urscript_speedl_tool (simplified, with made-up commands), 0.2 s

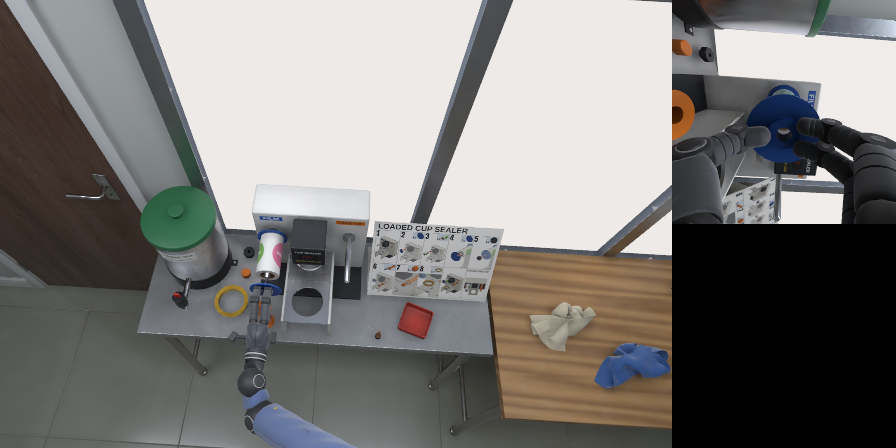R -178 1313 524, 7 -1 100, -1 -100 -1, 28, tips 0 -27 159, 15 24 160, -15 22 160. Base. Camera 1550, 2 86 50, 100 -3 0

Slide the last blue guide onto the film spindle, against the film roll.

speedl(in_tool([0.006, 0.000, 0.058, 0.00, 0.00, 0.00]), a=5)
rq_move(233)
set_thumb([0.000, -0.005, 0.000])
set_index([0.000, 0.005, 0.000])
set_middle([0.000, 0.000, 0.000])
set_base([0.000, 0.000, 0.00])
